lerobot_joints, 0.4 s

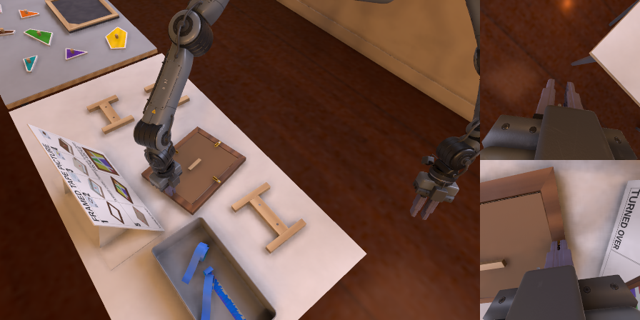R joints 46 31 -75 25 -52 -6 14, 483 -449 34, 0 0 -100, 89 -46 0, 3. L joints 7 42 -23 92 -47 -44 69, 477 329 149, 37 -5 -93, -15 -99 -1, 20. Torso joints 619. Base. Camera 990 -162 960, -59 -6 -80, -17 98 4
{"right_j1.pos": 45.9, "right_j2.pos": 30.9, "right_j3.pos": -74.5, "right_j4.pos": 24.9, "right_j5.pos": -52.5, "right_j6.pos": -6.4, "right_j7.pos": 14.0, "right_grip.pos": 3, "left_j1.pos": 6.8, "left_j2.pos": 42.3, "left_j3.pos": -23.4, "left_j4.pos": 92.0, "left_j5.pos": -47.2, "left_j6.pos": -44.3, "left_j7.pos": 68.9, "left_grip.pos": 21, "t1.pos": 619.3, "forward.pos": 0.0, "left.pos": 0.0, "turn_left.pos": 0.0}

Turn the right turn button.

{"right_j1.pos": 46.8, "right_j2.pos": 33.4, "right_j3.pos": -84.0, "right_j4.pos": 30.9, "right_j5.pos": -49.9, "right_j6.pos": -2.1, "right_j7.pos": -7.0, "right_grip.pos": 0, "left_j1.pos": 6.8, "left_j2.pos": 42.3, "left_j3.pos": -23.4, "left_j4.pos": 92.1, "left_j5.pos": -47.4, "left_j6.pos": -44.3, "left_j7.pos": 69.0, "left_grip.pos": 21, "t1.pos": 618.5, "forward.pos": 0.0, "left.pos": -0.2, "turn_left.pos": 0.0}
